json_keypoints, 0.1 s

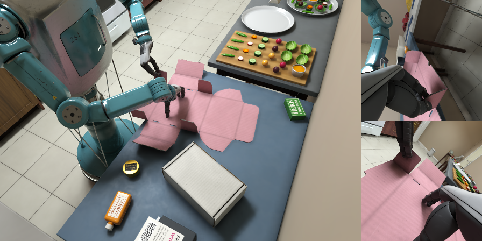R 484 -11 14, 2 3 -100, 10 99 3, 96, tips 16 -14 122, 21 106 124, 4 110 125. L 357 116 53, 56 0 -83, -7 100 -5, 1, tips 15 -36 125, 21 -52 126, 4 -52 125. Base. Camera 783 -652 790, -25 57 -78, 94 33 -5
{"right": {"points": [482.2, -13.7, 134.1, 478.5, -68.3, 12.5, 489.7, 47.1, 15.7], "thumb": [15.5, -13.7, 122.3], "index": [21.2, 106.1, 123.7], "middle": [3.6, 109.8, 124.5]}, "left": {"points": [290.1, 116.4, 152.7, 356.5, 127.0, 52.7, 357.9, 105.8, 53.7], "thumb": [15.2, -35.6, 124.7], "index": [21.3, -51.9, 125.6], "middle": [4.3, -51.8, 125.3]}, "base": [0.0, 0.0, 0.000]}

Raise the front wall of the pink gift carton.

{"right": {"points": [482.1, -12.6, 122.7, 477.0, -68.4, 2.8, 487.7, 42.5, 2.5], "thumb": [14.6, -7.5, 124.4], "index": [21.2, 106.3, 123.7], "middle": [3.6, 102.9, 127.4]}, "left": {"points": [299.0, 113.6, 158.8, 365.3, 123.5, 58.7, 366.7, 103.6, 59.7], "thumb": [15.2, -40.6, 122.7], "index": [21.3, -47.9, 123.6], "middle": [4.3, -50.6, 124.8]}, "base": [-0.1, -0.1, 0.000]}
